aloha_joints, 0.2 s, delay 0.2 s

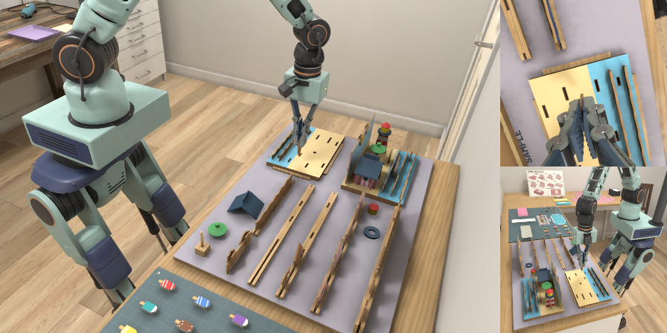R joints -24 35 13 105 -11 41 -47, 434 268 103, 0 0 -100, -100 0 0, 2. Torso joints 374. Base. Camera 718 -564 662, -37 71 -60, 88 47 1
[-0.416, 0.611, 0.220, 1.833, -0.197, 0.720, -0.827, 0.02, 0.374, 0.000, 0.000, 0.000]

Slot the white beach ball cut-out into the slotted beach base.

[-0.479, 0.667, 0.217, 1.793, -0.206, 0.701, -0.765, 0.00, 0.374, 0.000, 0.000, 0.000]
